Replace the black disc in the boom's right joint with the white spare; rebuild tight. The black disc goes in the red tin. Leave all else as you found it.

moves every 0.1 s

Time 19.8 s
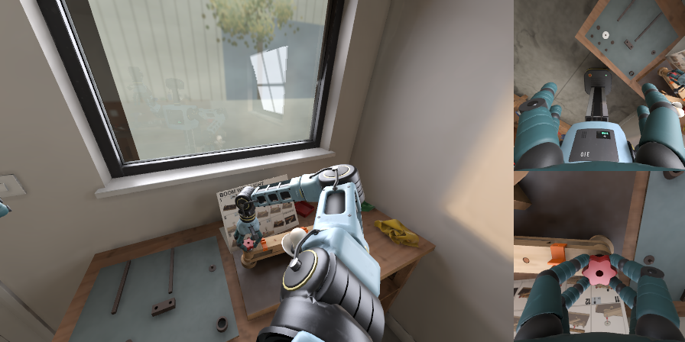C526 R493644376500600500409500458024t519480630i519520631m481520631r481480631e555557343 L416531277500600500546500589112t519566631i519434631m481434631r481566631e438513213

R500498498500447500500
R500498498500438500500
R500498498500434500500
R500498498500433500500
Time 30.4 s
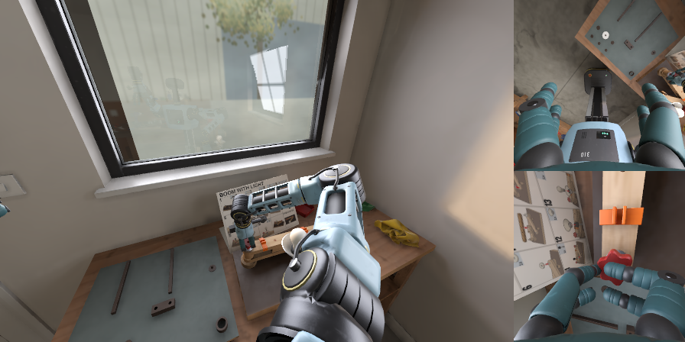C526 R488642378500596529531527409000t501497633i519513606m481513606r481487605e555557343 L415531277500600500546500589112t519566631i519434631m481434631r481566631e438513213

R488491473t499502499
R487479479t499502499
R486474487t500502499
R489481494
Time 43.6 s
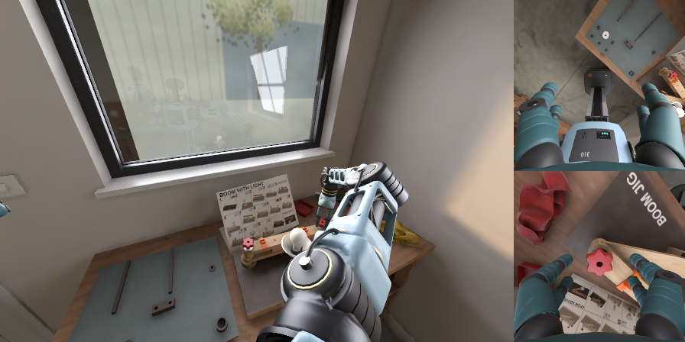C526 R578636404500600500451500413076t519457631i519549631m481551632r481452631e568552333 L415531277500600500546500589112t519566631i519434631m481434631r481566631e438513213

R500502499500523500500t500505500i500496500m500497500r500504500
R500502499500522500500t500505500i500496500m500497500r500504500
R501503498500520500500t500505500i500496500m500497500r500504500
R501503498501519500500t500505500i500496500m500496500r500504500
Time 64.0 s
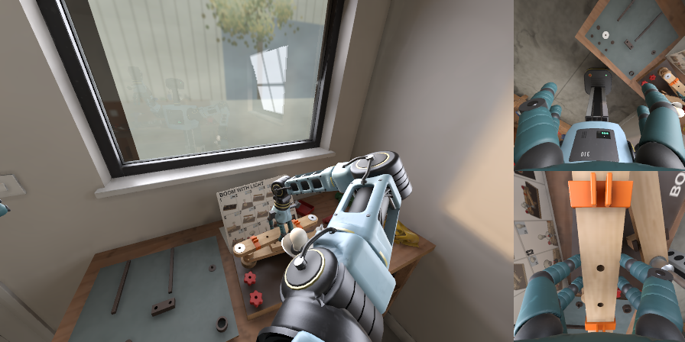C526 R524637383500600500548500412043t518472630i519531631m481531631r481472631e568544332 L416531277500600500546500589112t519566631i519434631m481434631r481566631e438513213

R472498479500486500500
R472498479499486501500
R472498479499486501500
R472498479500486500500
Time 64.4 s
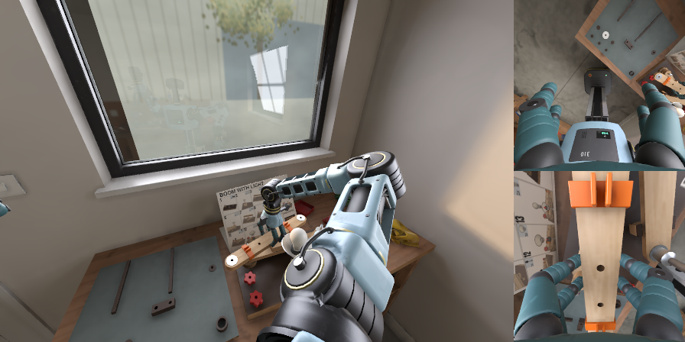C526 R515637377500600500562500421043t518472630i519531631m481531631r481472631e566545333 L416531277500600500546500589112t519566631i519434631m481434631r481566631e438513214

R472498479500486500500
R473498479500486500500
R473498479500487501500
R473498478500487501500
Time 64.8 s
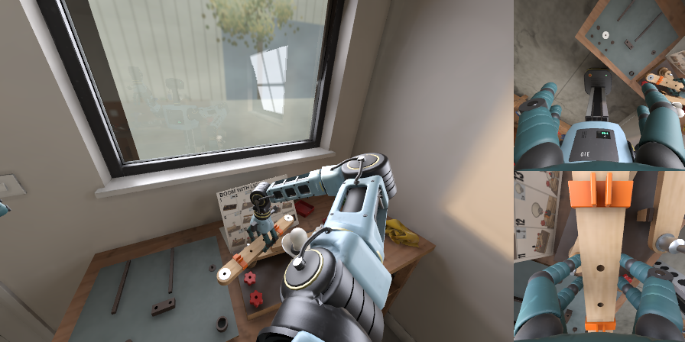C526 R505637370500600500574500432043t518472630i519531631m481531631r481472631e564547335 L416531277500600500546500589112t519566631i519434631m481434631r481566631e438513214

R473498478500487500500
R473498478500486500500
R473498478500486500500
R473499478499486501500
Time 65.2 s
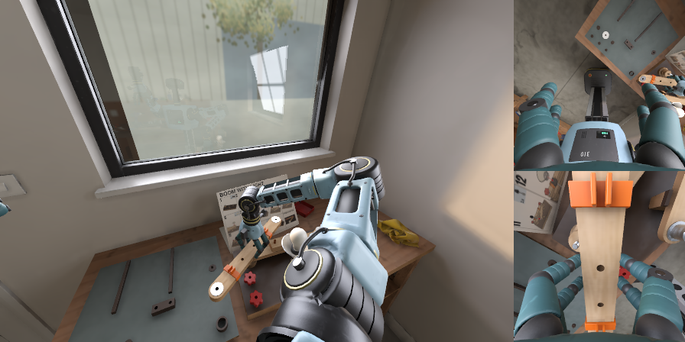C526 R496637363501600500584500445043t518472630i519531631m481531631r481472631e561550338 L416531277500600500546500589112t519566631i519434631m481434631r481566631e438513214

R473499478500486501500
R473499478500486500500
R474499479500487500500
R474499480500487500500
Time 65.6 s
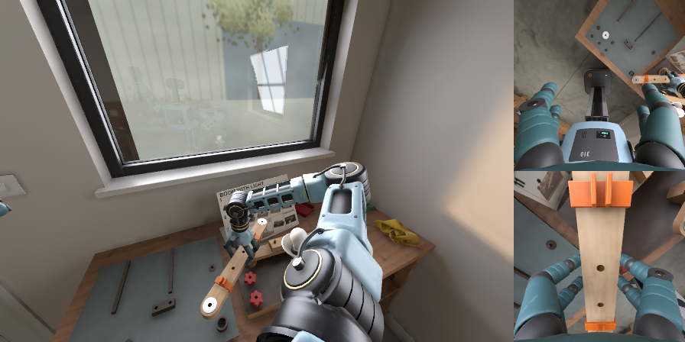C526 R487637357501600500591500459043t518472630i519531631m481531631r481472631e557555342 L416531277500600500546500589112t519566631i519434631m481434631r481566631e438513214

R475500481500487501500
R475500482500487501500
R476500483500488501500
R476501484500489500500
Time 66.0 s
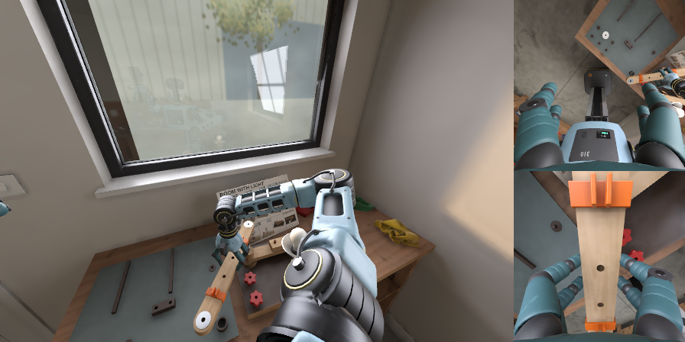C526 R478638351500600500596500473043t518472630i519531631m481531631r481472631e551561345 L416531277500600500546500589112t519566631i519434631m481434631r481566631e438513214

R477501486500489500500
R477501487500490500500
R478502488500490501500
R478502489500490501500
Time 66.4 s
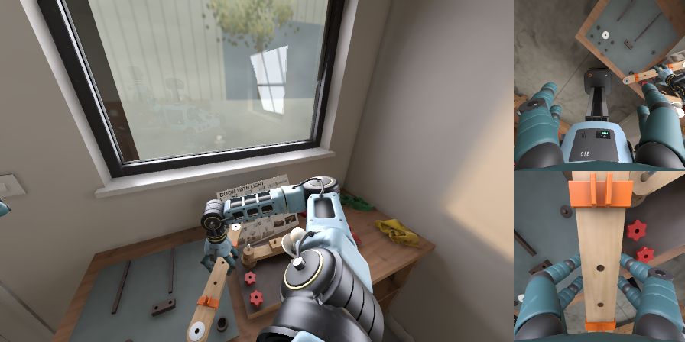C526 R470639347500600500599500486043t518472630i519531631m481531631r481472631e545568347 L416531277500600500546500589112t519566631i519434631m481434631r481566631e438513214

R478503491500490501500
R477503492500490500500e477513504
R477504494500490500500e476513503
R477504496500490500500
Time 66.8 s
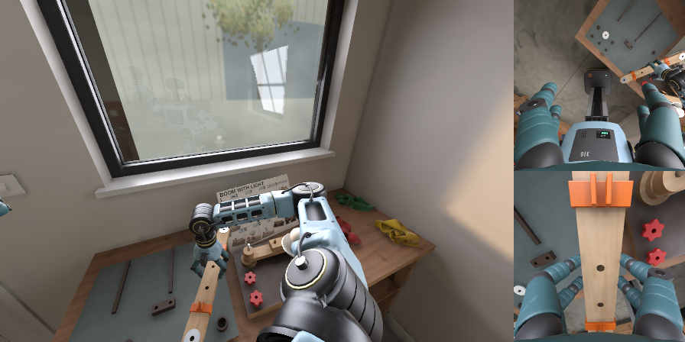C526 R462640345500600499600500497043t518472630i519531631m481531631r481472631e538573348 L416531277500600500546500589112t519566631i519434631m481434631r481566631e438513214

R477505498500490500500
R477506500501490501500
R477506502501490501500
R477506504501490501500
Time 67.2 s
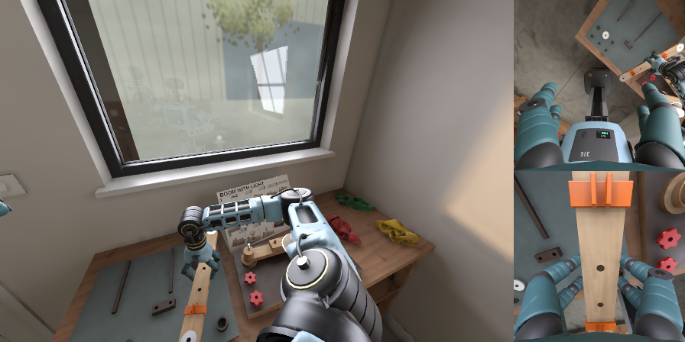C526 R454643345500600499600500509043t518472630i519531631m481531631r481472631e530577348 L416531277500600500546500589112t519566631i519434631m481434631r481566631e439513214

R478507506500489501500
R479508508500489501500t500530488i500452474m500452474
R480508509500489500500
R481508510501490500500
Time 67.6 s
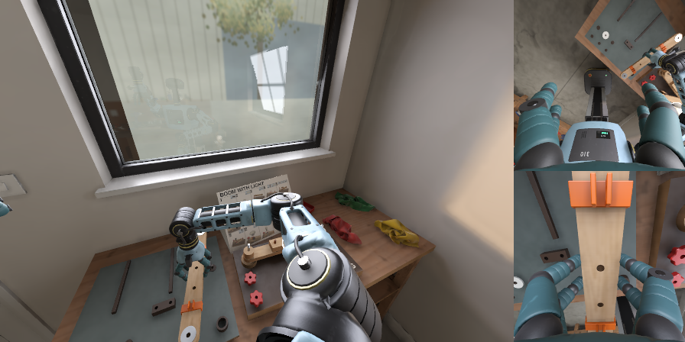C526 R447646348500600499598500522043t518472630i519531631m481531631r481472631e523581347 L416531277500600500546500589112t519566631i519434631m481434631r481566631e439513213

R483509511501490500500
R485511511501491501500
R487515509500492501500
R490519507500493501500
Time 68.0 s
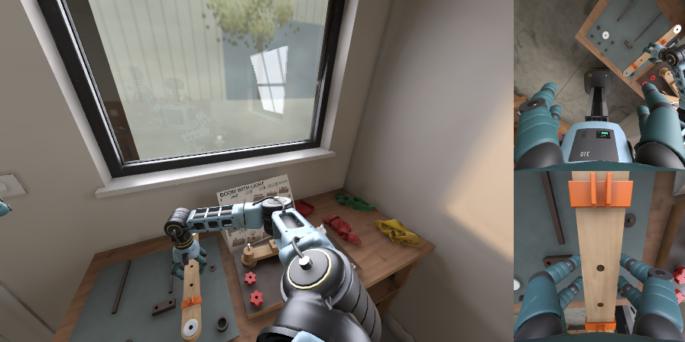C526 R441651352500600499595500533043t518472630i519531631m481531631r481472631e517584346 L416531277500600500546500589112t519566631i519434631m481434631r481566631e439513213

R493523505
R496525503
R498526501501499501500
R499527500
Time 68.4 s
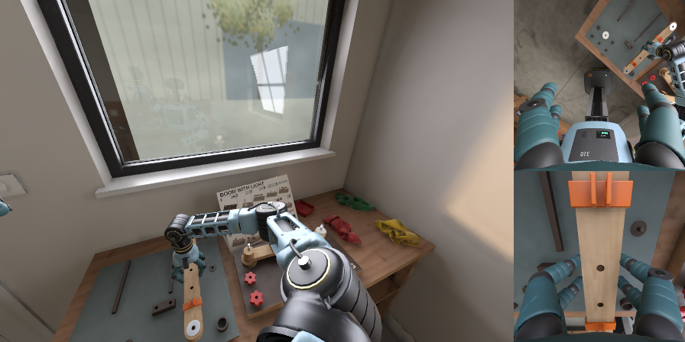C526 R439659354500600499593500536043t518472630i519531631m481531631r481472631e513587344 L416531277500600500546500589112t519566631i519434631m481434631r481566631e439513213

R500527499
R501527498
R501526498
R501523499
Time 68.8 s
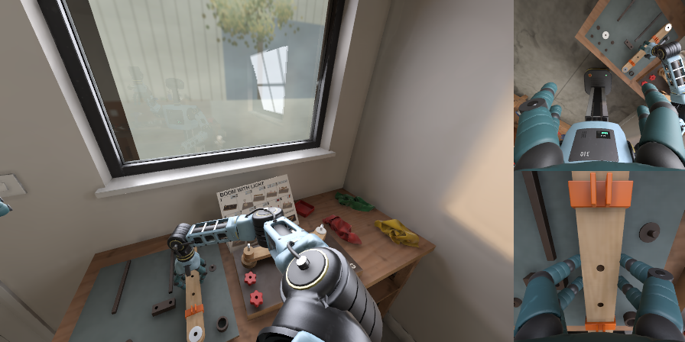C526 R439669354500600499593500537043t518472630i519531631m481531631r481472631e511590342 L416531277500600500546500589112t519566631i519434631m481434631r481566631e439513213

R501518498
R501512499
hold
R501502498
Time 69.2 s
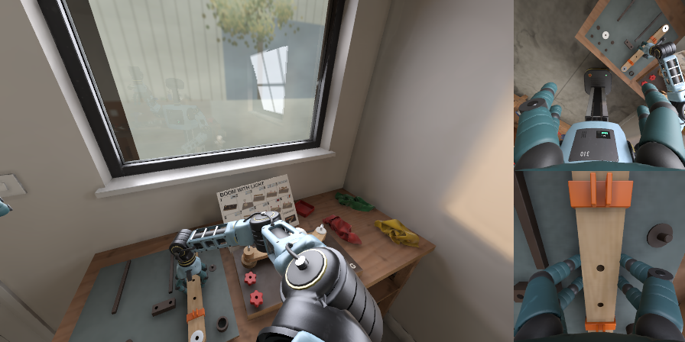C526 R439675354500600499593501537043t518472630i519531631m481531631r481472631e510593341 L416531277500600500546500589112t519566631i519434631m481434631r481566631e439513213

hold
hold
hold
R500500499500500499500t500523493i500461484m500461484r500536485
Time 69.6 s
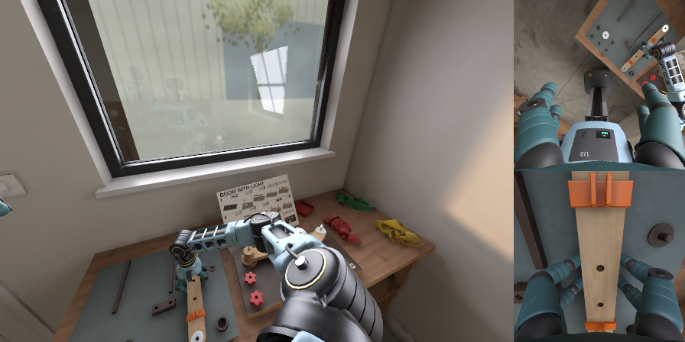C526 R439675354500600500593501537043t518472630i519531631m481531631r481472631e510593341 L416531277500600500546500589112t519566631i519434631m481434631r481566631e439513214

Rt500508498i500486497m500486497r500513497
Rt500499500i500501500m500501500r500499500
R501497499t500497500i500503500m500503500r500497500
R501486499t500496500i500505500m500505500r500495500
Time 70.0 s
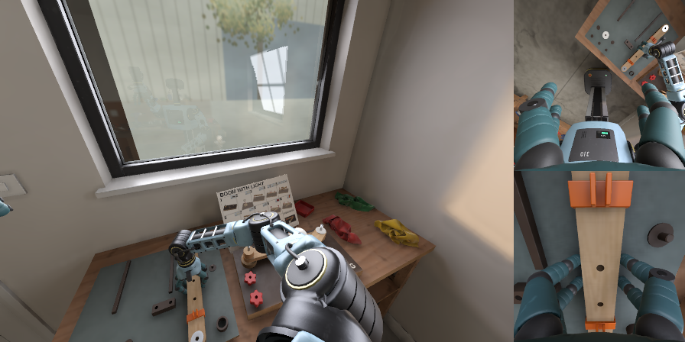C526 R439675354501600499593500537049t518469630i519534631m481534631r481469631e509593341 L416531277500600500546500589112t519566631i519434631m481434631r481566631e439513214

R501473499t500482500i500517500m500517500r500482500
R501462499t500481501i500517500r500481500
R501457498500501500500t500487501i500511500m500511500r500486500
R501450498500509500500t500496500r500494500
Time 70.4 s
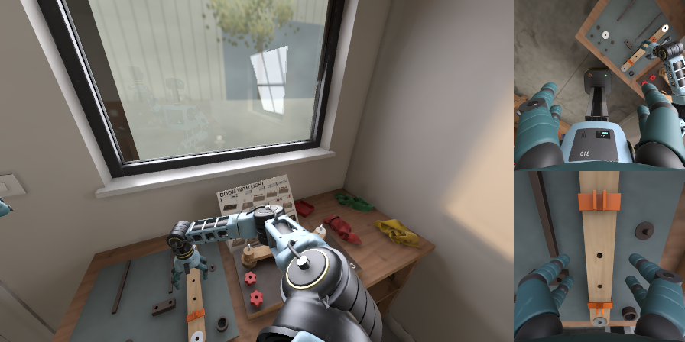C526 R439663354500600500593500536081t518451631i519549631m481548631r481452631e512589344 L416531277500600500546500589112t519566631i519434631m481434631r481566631e439513214

R502444500500518500500r500499500
R510438503500529500500
R522438508500536499500
R542451516500542499500
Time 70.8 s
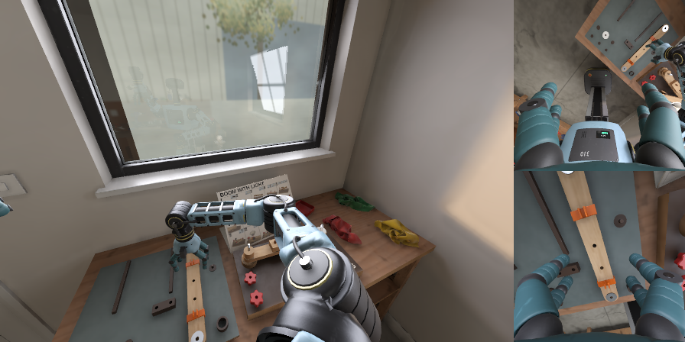C526 R443643356499600500600501504081t518452631i519549631m481548631r481451631e519582347 L416531277500600500546500589112t519566631i519434631m481434631r481566631e439513214

R558466523499544499500
R569482527499544499500
R574490529499542499500
R575494530499540499500
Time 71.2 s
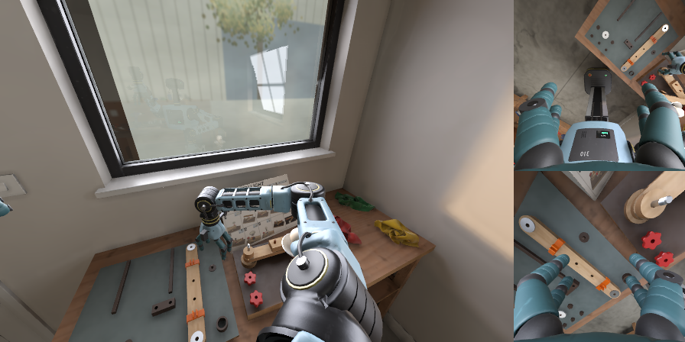C526 R465637365499600500589501455081t518452631i519549631m481548631r481451631e537572348 L416531277500600500546500589112t519566631i519434631m481434631r481566631e438513214

R575495530500539499500
R575496529500538499500
R575497528500538499500
R570497526500540499500
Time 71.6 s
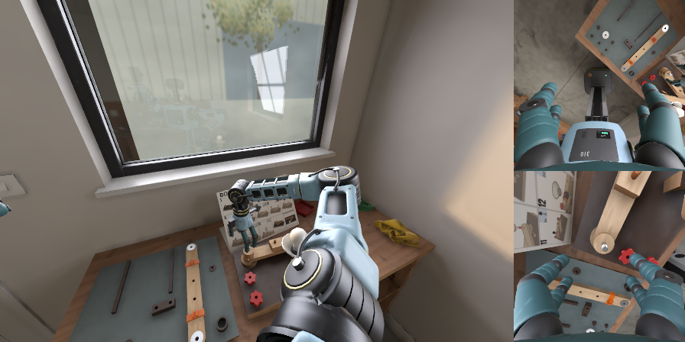C526 R490636375500600500561500421081t518452631i519549631m481548631r481451631e554558343 L416531277500600500546500589112t519566631i519434631m481434631r481566631e438513214

R564497524500543499500
R558498521500547499500e521479484
R554499518500551500500
R551499516500553500500
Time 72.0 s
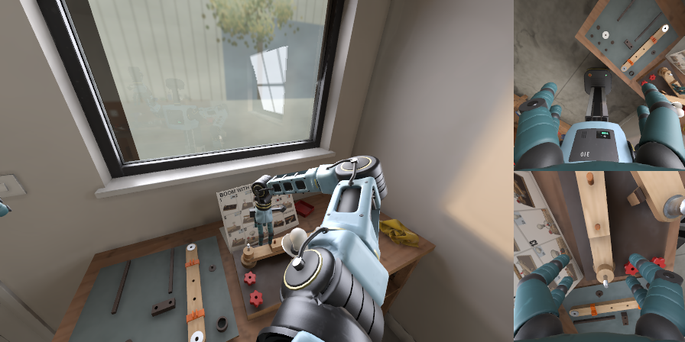C526 R510636383499600500510500400081t518452631i519549631m481548631r481451631e562549338 L416531277500600500546500589112t519566631i519434631m481434631r481566631e438513214

R550499516500554499500
R550499515500554499500
R550500515500555499500
R550500515500555499500e507494492
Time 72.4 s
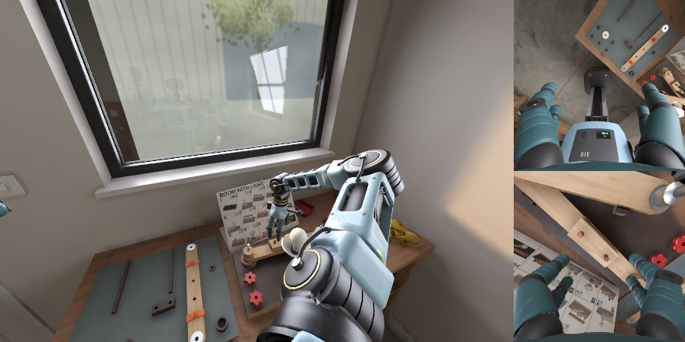C526 R526636388500600499448499415081t518452631i519549631m481548631r481451631e565544334 L416531277500600500546500589112t519566631i519434631m481434631r481566631e438513214

R550500515501555499500
R550500515501555499500
R549500513501555499500
R547501508500554500500
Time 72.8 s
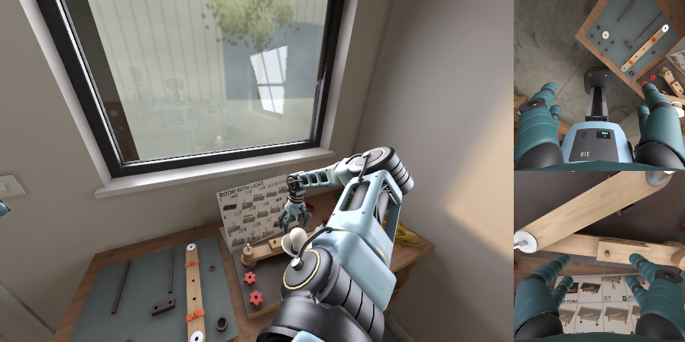C526 R543636394500600500407500463081t518452631i519549631m481548631r481451631e567542332 L416531277500600500546500589112t519566631i519434631m481434631r481566631e438513214

R543502501500554500500
R539504491500554500500e505493493
R535506483501555499500e506490491
R530508477500555499500
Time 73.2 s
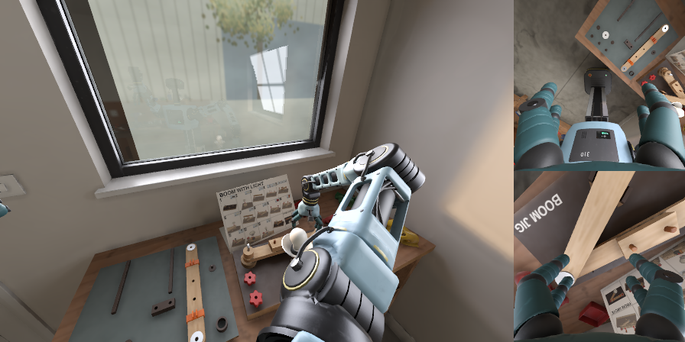C526 R556638391500600500404500526081t518452631i519549631m481548631r481451631e568540329 L416531277500600500546500589112t519566631i519434631m481434631r481566631e438513213

R526511474500552499500
R519518479500538500500
R512524486500521500500
R506520493500509500500
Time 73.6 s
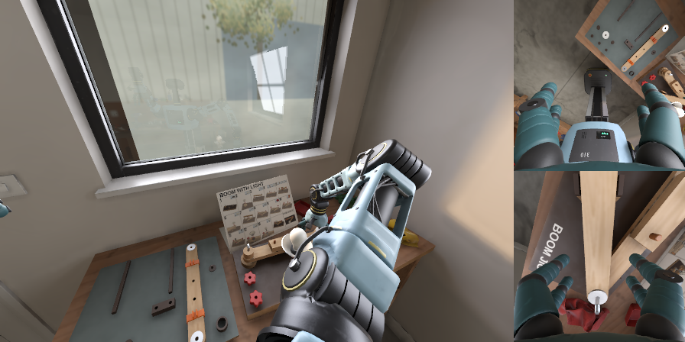C526 R562645385500600500422500563081t518452631i519549631m481548631r481451631e569538328 L416531277500600500546500589112t519566631i519434631m481434631r481566631e438513214

hold
R501503498
hold
hold
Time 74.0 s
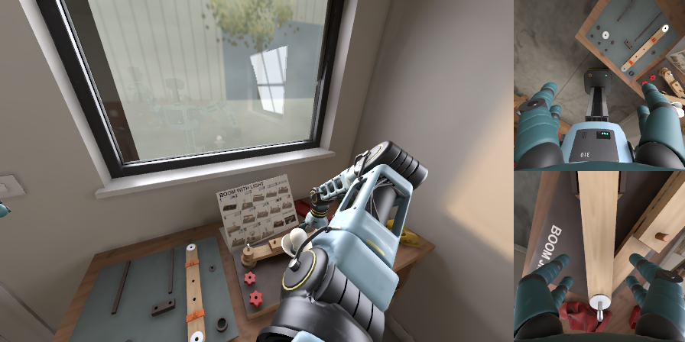C526 R562647385500600500423500564081t518452631i519549631m481548631r481451631e568539329 L416531277500600500546500589112t519566631i519434631m481434631r481566631e438513213

hold
R498504497t500505500i500495500m500495500r500505500
R496509494
R495513492t500505500i500495500
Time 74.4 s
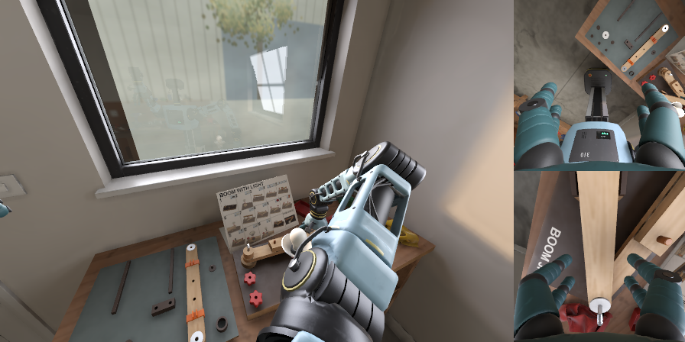C526 R561649384500600500423500564073t518456631i519545631m481545631r481455631e568539329 L416531277500600500546500589112t519566631i519434631m481434631r481566631e438513213

R495514492t500505500i500495500m500495500r500505500
R497513493t500505500i500495500m500495500r500505500
R498512496t500505500i500495500m500495500r500505500
R499512498t500505500i500495500m500495500r500505500
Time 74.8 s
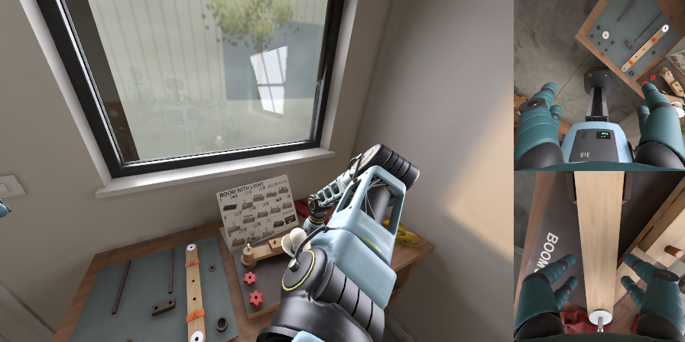C526 R560654382500600500423500564062t518461631i519540631m481540631r481460631e567541331 L416531277500600500546500589112t519566631i519434631m481434631r481566631e438513213

R500511499t500505500i500495500m500495500r500505500
Rt500505500i500495500m500495500r500505500
R501503498t500505500i500495500m500495500r500505500
Rt500505500i500495500m500495500r500505500
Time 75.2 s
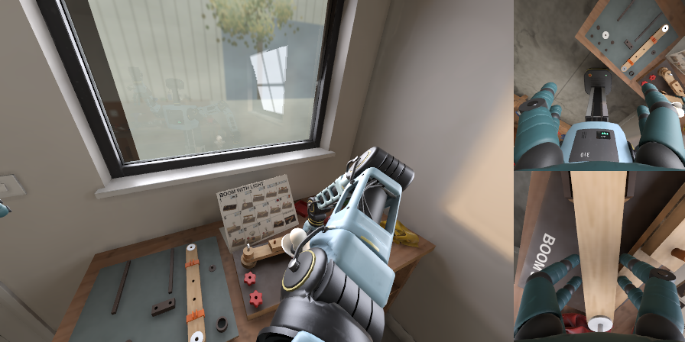C526 R560656382500600500423500564051t518467631i519535631m481535631r481465631e566543332 L416531277500600500546500589112t519566631i519434631m481434631r481566631e438513213

Rt500505500i500495500m500495500r500505500
R500499499t500505500i500495500m500495500r500505500
Rt500499500i500499500m500500499r500505500
Rt500501500m500499500r500501500
Rt500513497i500480495m500480495r500519495
Rt500526491i500462486m500462486r500536486
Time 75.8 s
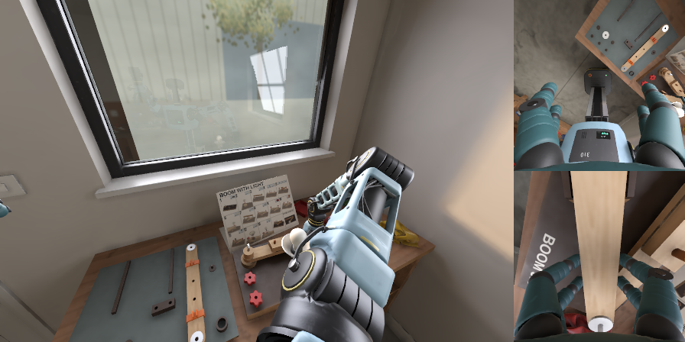C526 R560656382500600500423500564044t518471631i519531631m481531631r481471631e566543332 L416531277500600500546500589112t519566631i519434631m481434631r481566631e438513213

Rt500534486i500452475m500451475r500547475
hold
R500498499
R500493499e503500497
R500487499
R500480499
